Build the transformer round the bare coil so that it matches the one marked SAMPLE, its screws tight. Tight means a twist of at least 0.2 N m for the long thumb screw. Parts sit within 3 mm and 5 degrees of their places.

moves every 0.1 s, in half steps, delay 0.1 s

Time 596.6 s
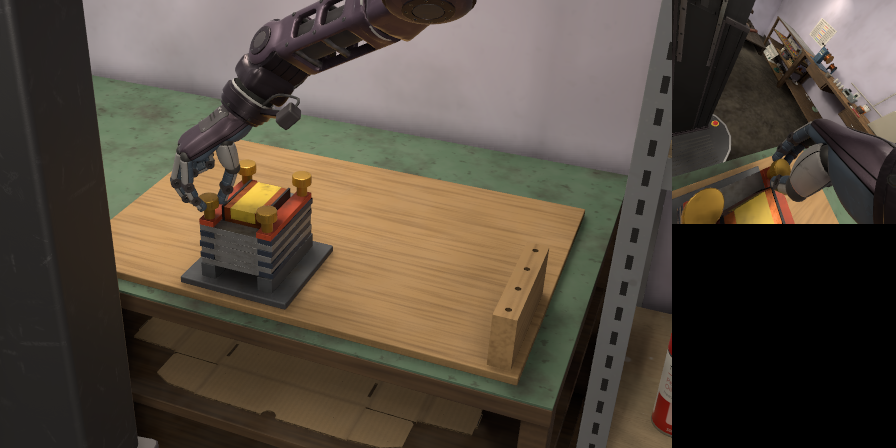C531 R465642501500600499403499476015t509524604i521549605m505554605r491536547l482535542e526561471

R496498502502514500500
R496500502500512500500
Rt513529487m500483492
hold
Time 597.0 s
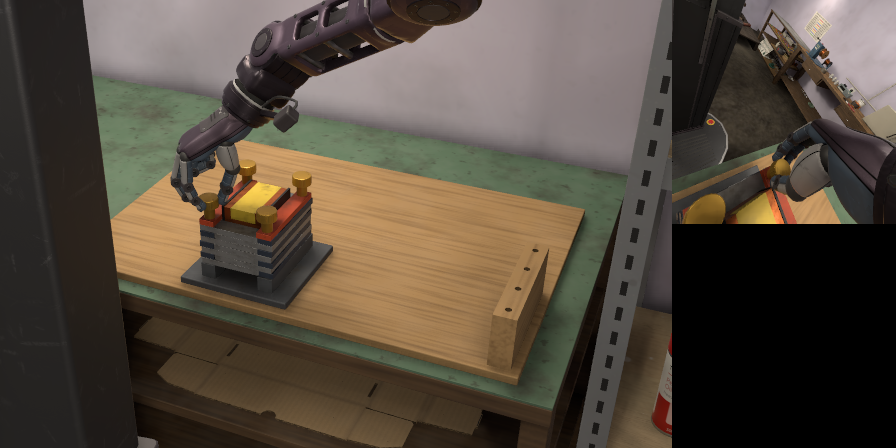C531 R465642501500600499402499482015t509524604i521549605m505555605r491536547l482535542e527561470

hold
R498498504t503515496i498494498m499491497
R502494506t489489504i501503501m499502501
Rt488481506i501505501m500506501
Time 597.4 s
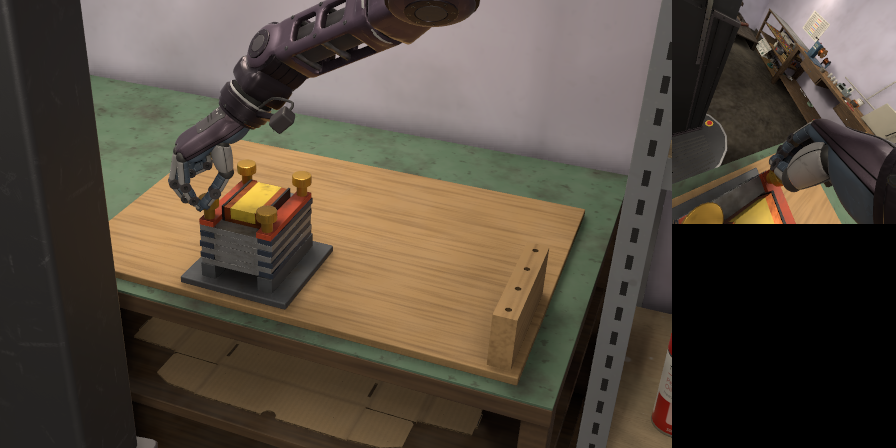C531 R464641500499600499402499482000t524540599i520546604m506551604r491536547l482535542e527561470

R506496506t488480505i501507501m500508501
R506496508t489473503i501513500m500512500r500500501l500500501
R503496510t488473502i500512500m499508500r501497503l500498504
R498490506t490482500i499509500r500498505l500499503
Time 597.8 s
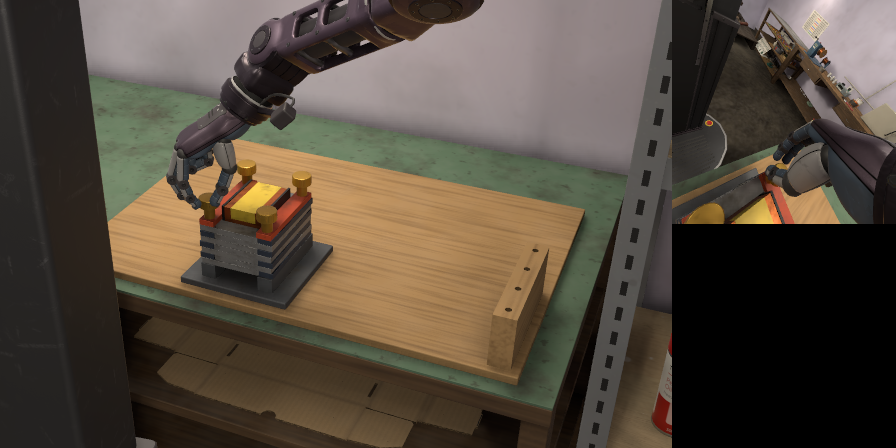C531 R465640501499600500401499483027t515519604i521556605m506561605r491536548l482535543e528561470

R496482500500500498500t498497500r500499503l501498505
R498478496t502504501r500500502
R498480496t503506501r500500502l501499503
R498488498i500501500
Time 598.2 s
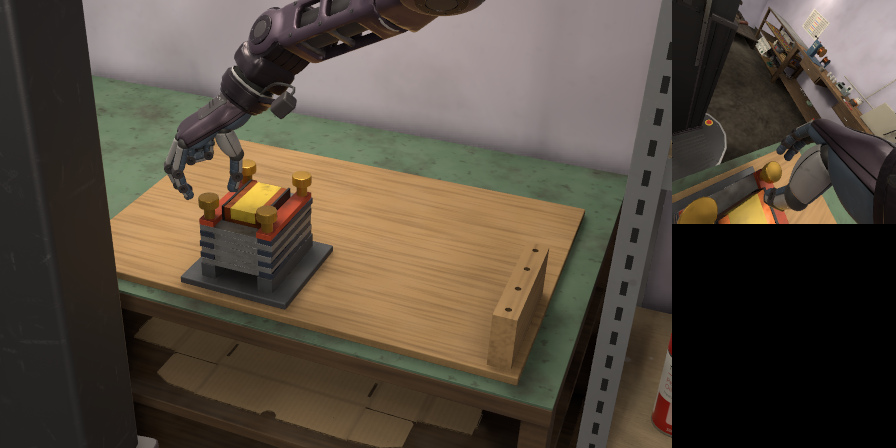C531 R465636501500600500401500483039t511512604i520563605m505564605r492534552l482533548e529558470

Rt501502500r500500502l500500502
Rr500500502
hold
R500498498500498500500r500500502
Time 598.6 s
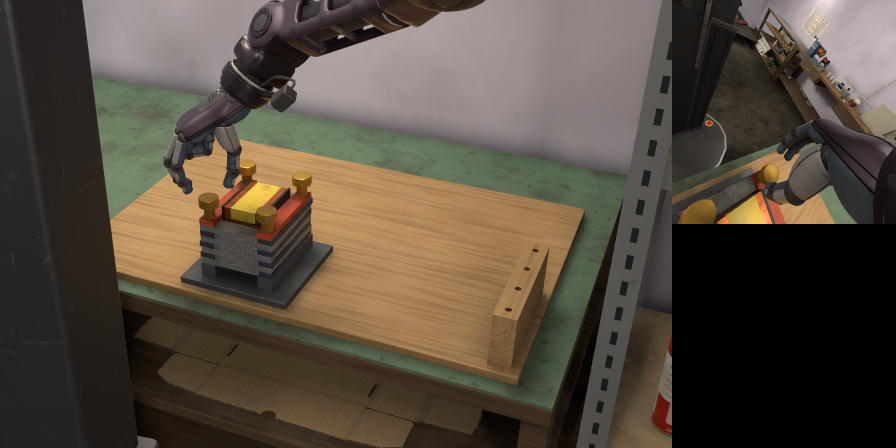C531 R465636501500600500401500483036t512515605i520563605m505564605r492534554l482533550e529558470

R508496494500492500500r500500501
R519492491500486500500
R537492484500474500500
R553494479500462500500
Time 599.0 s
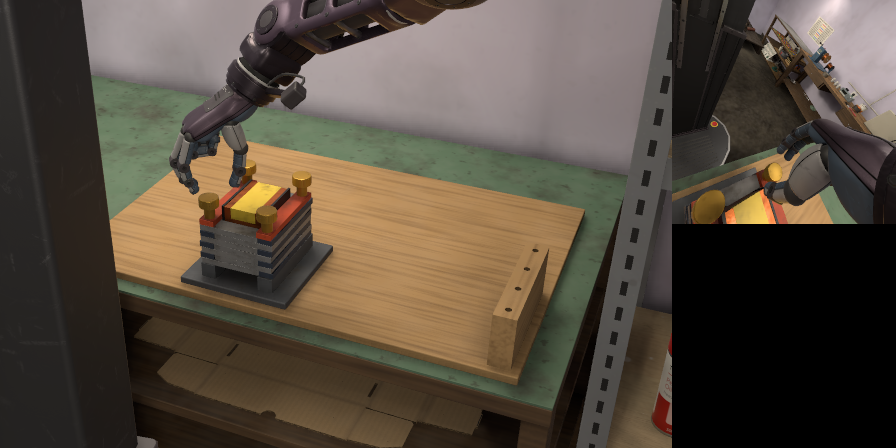C531 R470634499500600500404500472036t512515605i520563605m505564605r492534555l482533550e532557469

R560498475500456500500
R558502475500456500500e512486497
R545506481498466500500e506490500
R529508488498478500500e502496500
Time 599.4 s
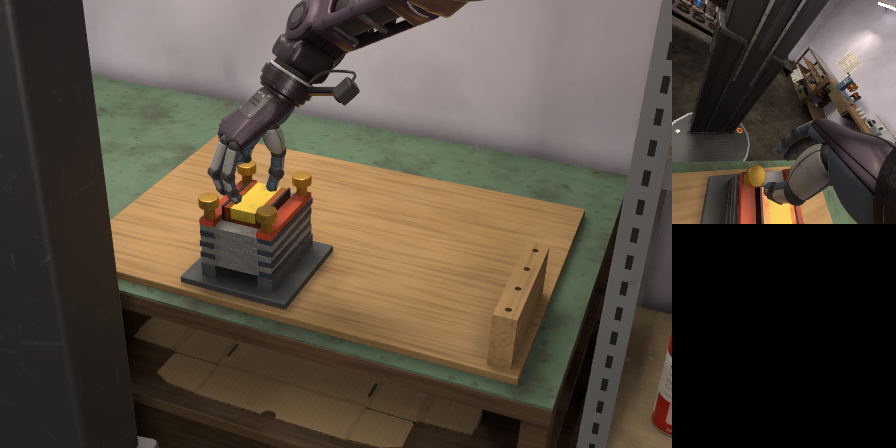C531 R481634495500600500415500447036t512515605i520563605m505564605r492534555l482533550e534555468

R512506493
hold
hold
hold
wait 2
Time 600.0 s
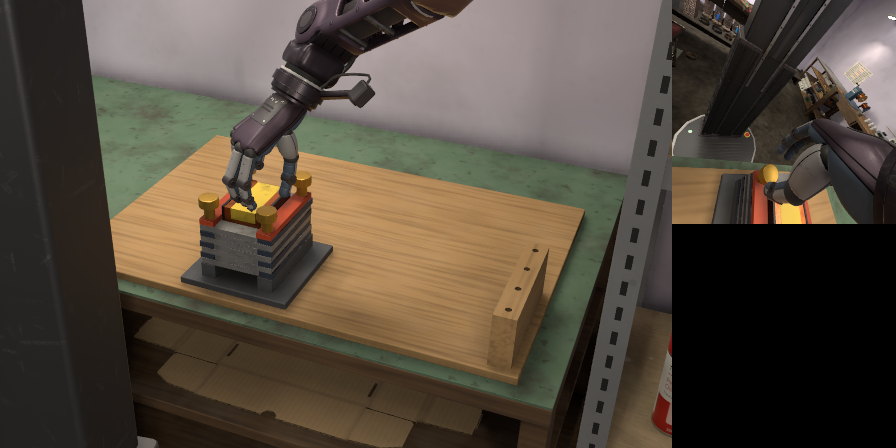C531 R483636494500600499419499442036t512515605i520563605m505564605r492534555l482533550e534554468

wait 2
R498504500t500501500
R498512500t501507499i500497500m500497499l500500499
R498522500502498500500t500503500i500498500m500497500l501500500
R496526500t501509499i500496500m500496499r500500499l500500499
R496524500t500499500i500501500m500501500r500501500l500500501
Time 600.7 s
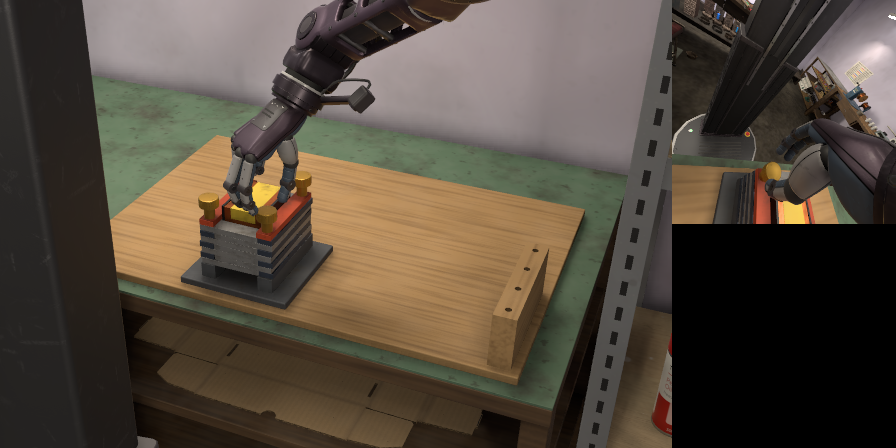C531 R483639494499600500419500441030t513519604i520561605m505561605r492534555l482533550e532557468

R498516502i500500501m501500500r500501500
R498508500t499496501m500501501r500500501
R498502500500500498500
Rt500499500
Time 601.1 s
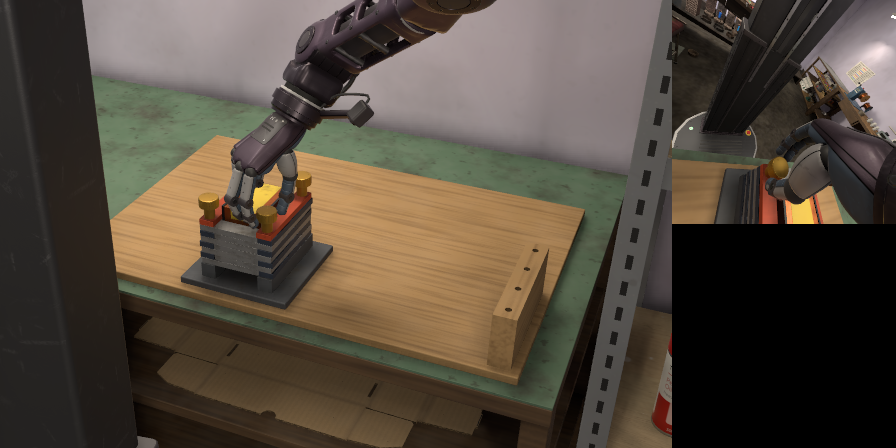C531 R483642494500600500419500441031t513518604i520561606m505561605r492534556l482533551e531558468

Rl500500499
Rt500506500i500492500m500495500
Rt500505500i500492499
Ri500492499m500494500
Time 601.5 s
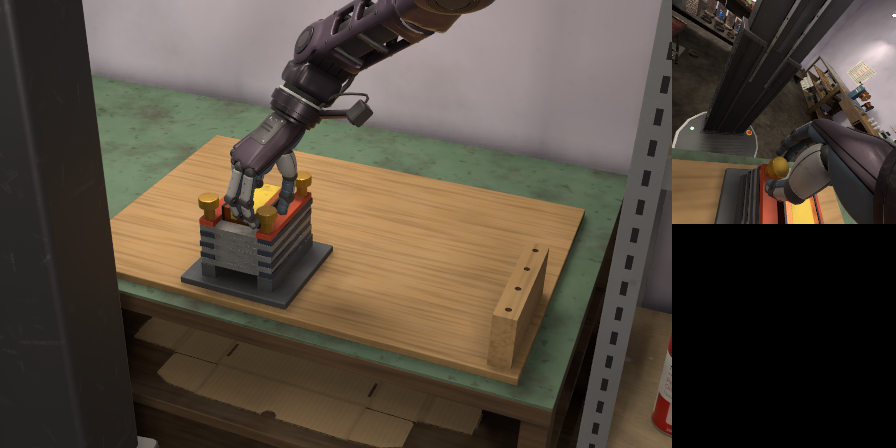C531 R483642494500600500419500441027t513520605i520558606m505559606r492534556l482533550e531558468

Rt500505500i500492500m500494500
Rt500500499i500498500m500494500
Rm500494500
Rt501508498i499494498m500497498r500500499
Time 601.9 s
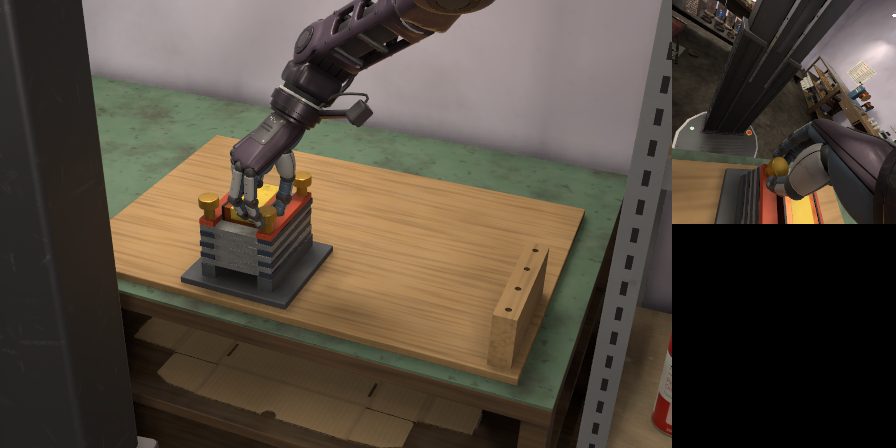C531 R483642494500600500419500441020t513521605i521554606m505554606r492534556l482533550e531558468

Rt502519495i498489496m500493496r500500498l501500498
Rt503528490i497484494m500489493r500500497
Rt502521493i498487495m500490495
Rr500500498l501500498
Rr500500498
Rr500500498l500500498
hold
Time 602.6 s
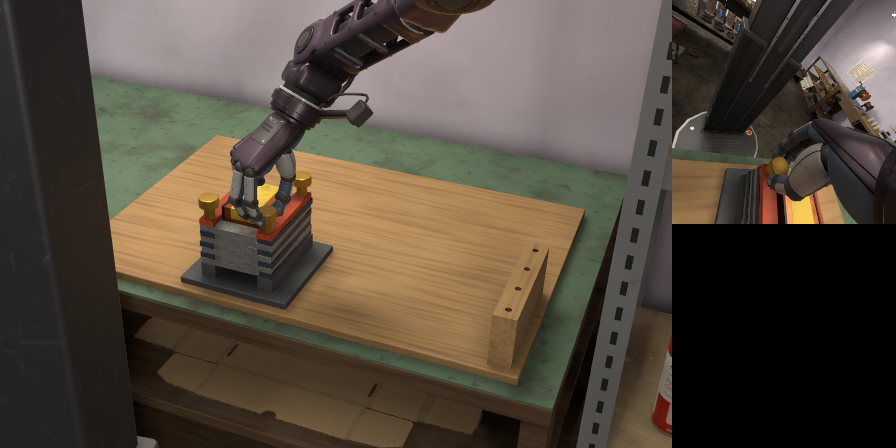C531 R483642494500600500419500441017t513523604i521553606m506553605r492533551l482533546e531558468

Rr500500498l500500498
hold
R498500498500508500500
R498498498500516500500r500501498l500501499
R498498498500518500500
R498500500500518500500
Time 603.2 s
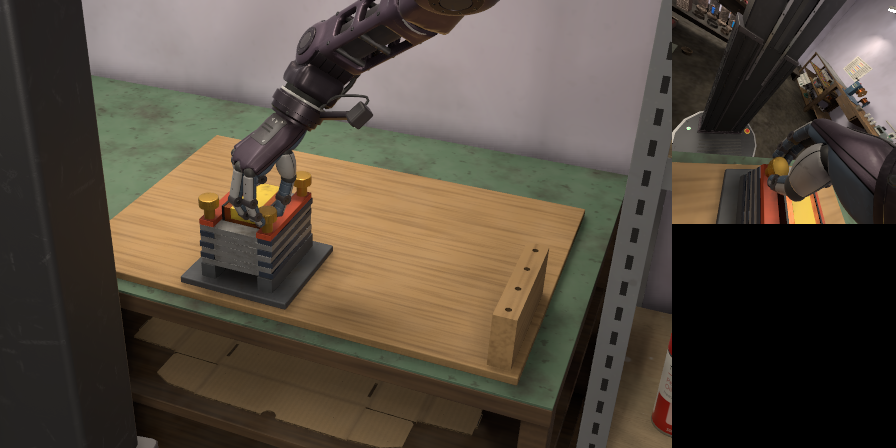C531 R483642494500600500415500447017t512523604i521552605m506554605r492534549l482533544e532558467

R498498500500518500500
R496498500502520500500t505520493i497488496r500501499l500501499
R496500500500520500500t506522493m499489495
R498498500500518500500t507525491i496486495m499487494
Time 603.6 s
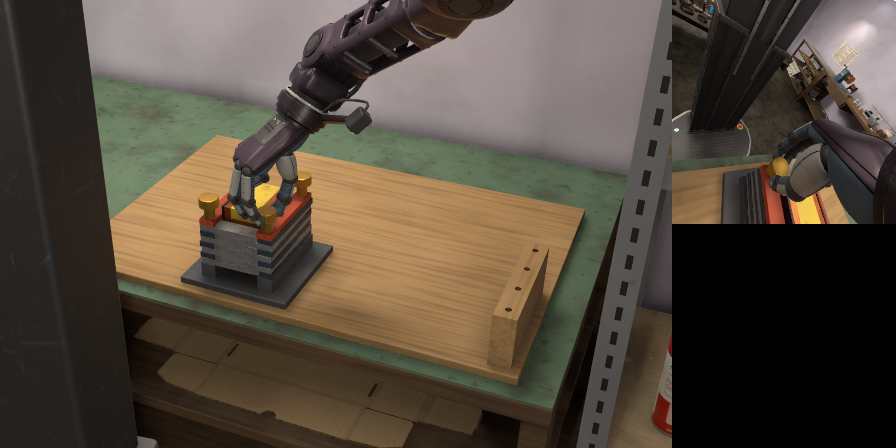C531 R483642494500600501409501460017t510523604i521552605m506554605r492535548l482534543e534558464

Rt508527489i496485494m499486494r499501499
R496498500500504500500t509528488i496484494m499485493
hold
Rt510528488
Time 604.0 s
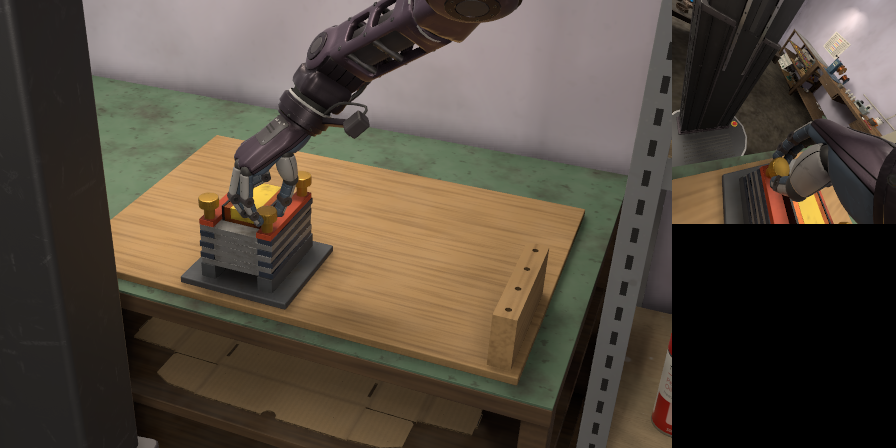C531 R483642494500600500406500465016t509524604i521552605m506554605r491536547l482535543e535558463

R496500500500502500500
R496500500500508500500
R496498500502514500500
R496498500502512500500t511529488
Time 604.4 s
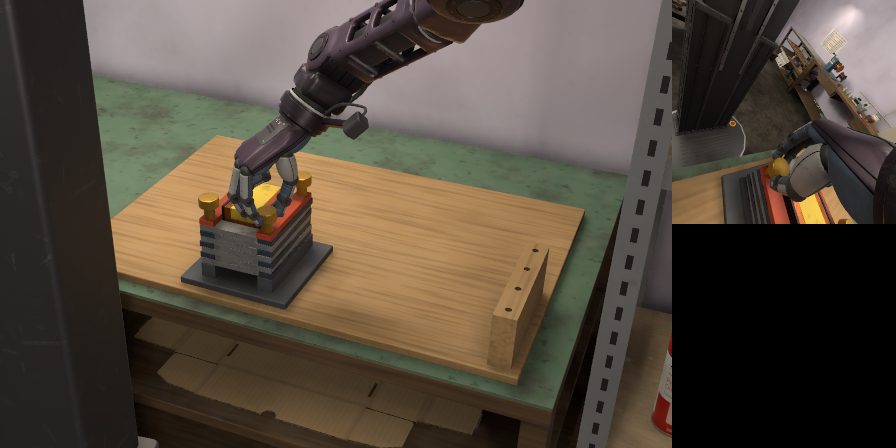C531 R483642494500600500405500470016t509524604i521551606m506553605r491536547l482535543e536558462

R498500500500506500500
hold
Rt513529487
R498500500500502500500
R496500500500508500500e506494498
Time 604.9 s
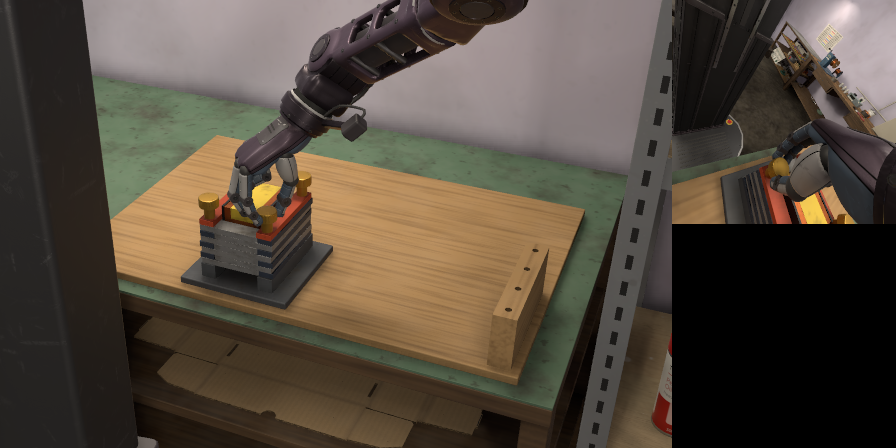C531 R483642494500600500404500472016t509524604i521551606m506553605r491536547l482535543e536558462

R496500500500514500500
R496498500500512500500
Rt514529487i496484493
hold
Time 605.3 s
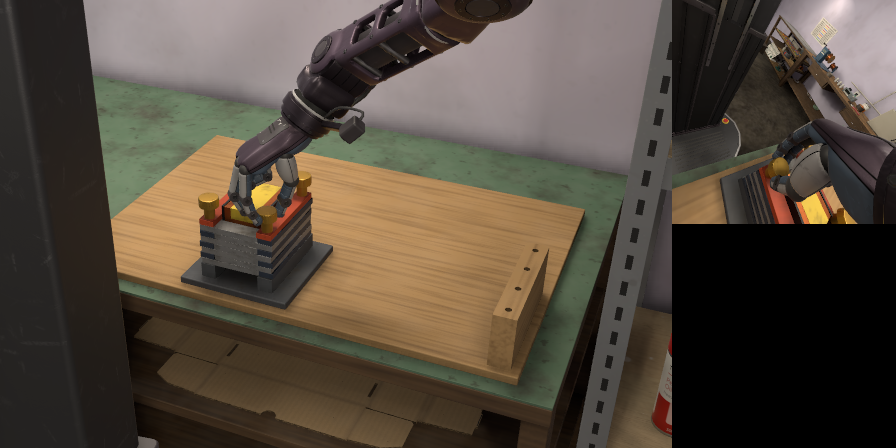C531 R483642494500600500402500478016t509524604i521551606m506553605r491536547l482535543e537557461

hold
Rt508516495i497492497m499492497
R498496500t500501500i500501500m500500501
R498494500t500498500i500502500m500502500
R498492498t500496500i500504500m500504500
R498492498t502491499i501512499m500511499r500500501l500500501
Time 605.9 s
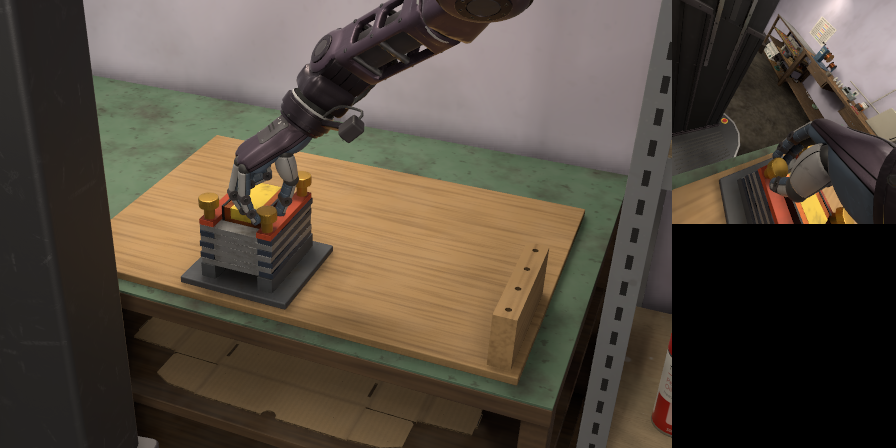C531 R483641494500600500402500479020t509521604i522553606m506555606r491536547l482535543e537557461

R498492498t503491500i499512500m500509500r500499504l501498502
R498488500t503495500i499508500r500499503l500498504
R498482500t502499501i498502500m499501500r500499505l500499503
R498480500t501502500r500500503l500500502
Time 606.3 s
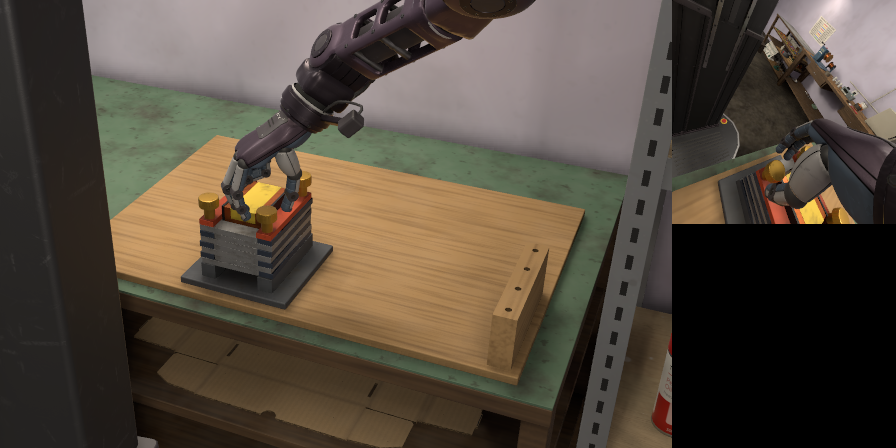C531 R483639494500600500402500479038t511513604i521564605m506564605r491535550l482533545e538556461

R498480498r500500503l501500501
Rl501500501
R498496500r500500502l500500501
Rl500500501
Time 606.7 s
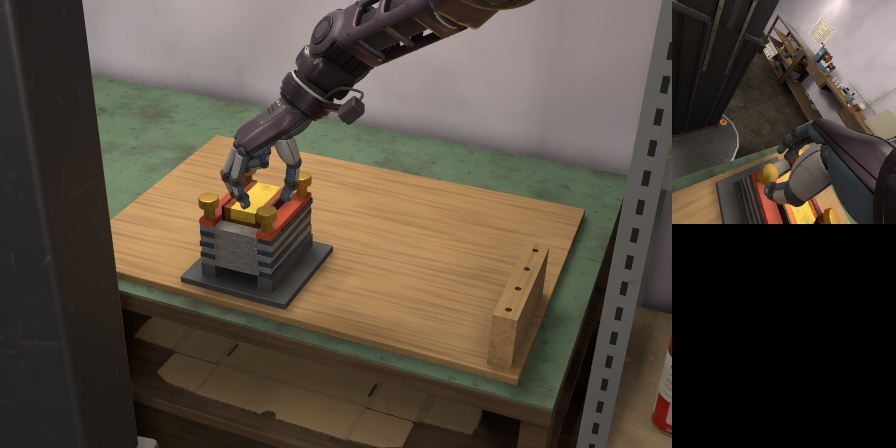C531 R483636494500600500402500479036t512515604i520564605m505564605r491535553l482533547e540554460

Rl500500501
Rr500499501l500500501
Rl500500501
R496494494t500493500i500507500m500507500l500500501
R493486486l501500501
R488470473
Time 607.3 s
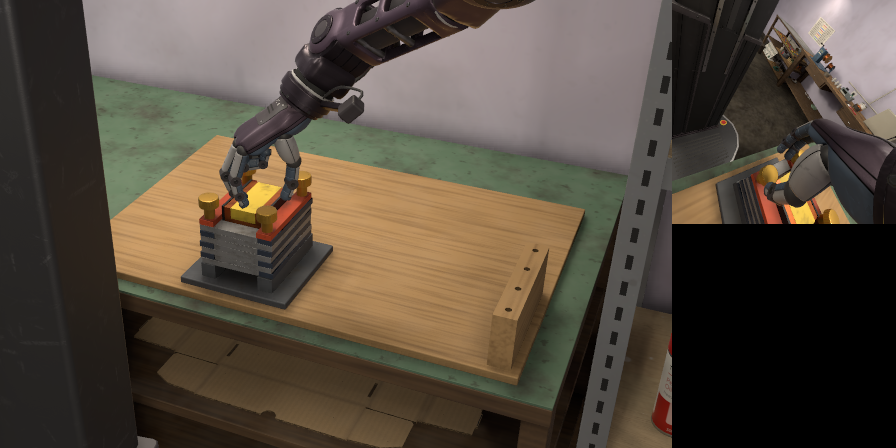C531 R483635493500600500402500479045t512511604i520569605m505568605r491534555l482533549e541553460

R480454457i500502500
R477444447
R475440442
R479448453e521472483
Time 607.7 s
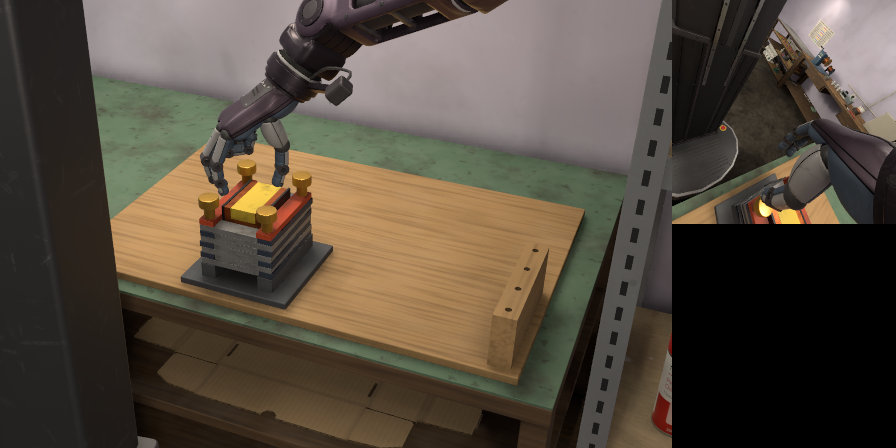C531 R479625484500600501402500479050t512509604i520571605m505570605r491534556l482533550e545549456

R484464465
R489480481
hold
hold
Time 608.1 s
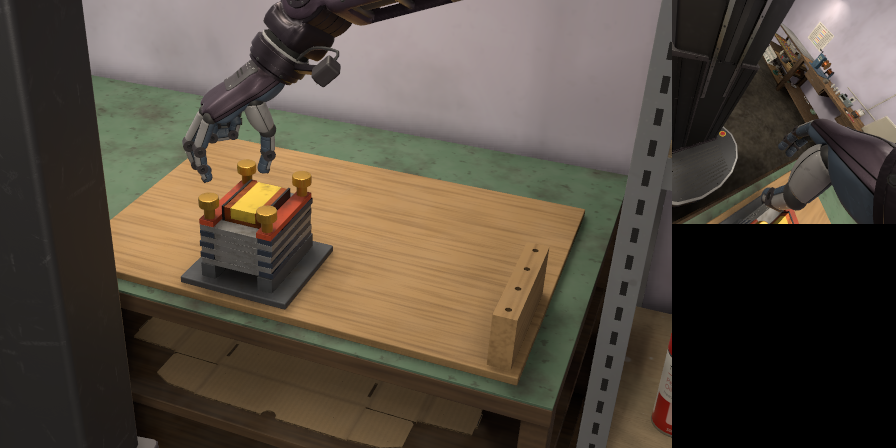C531 R477618478500600501402500479050t512508604i520571605m505570605r491534556l482533550e548545453

R498500500
hold
hold
hold
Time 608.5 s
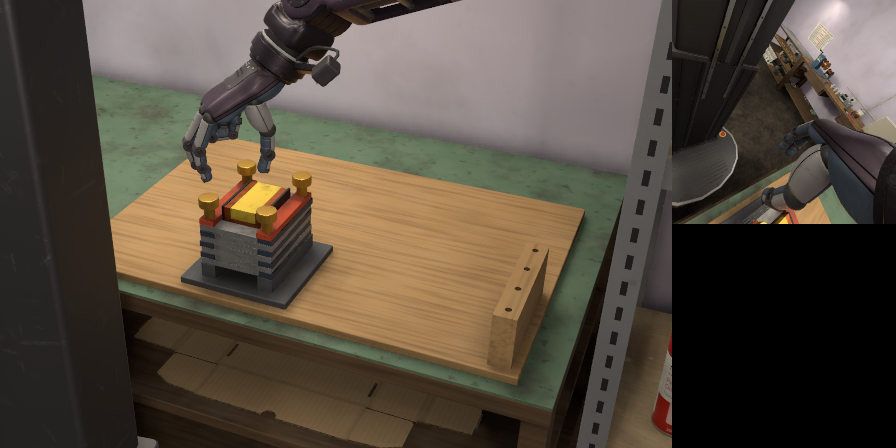C531 R477618478500600500402500479050t512508604i520571605m505570605r491534556l482533550e548545453

hold
hold
hold
hold
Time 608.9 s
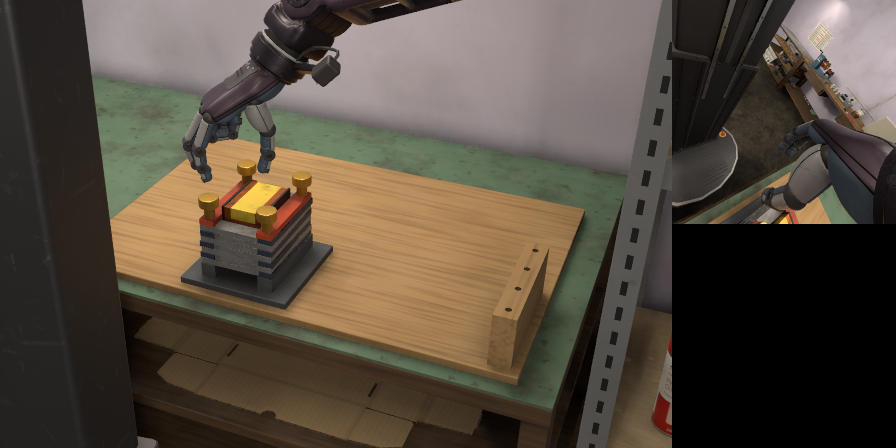C531 R477618478500600500402500479050t512508604i520571605m505570605r491534556l482533550e548545453

done
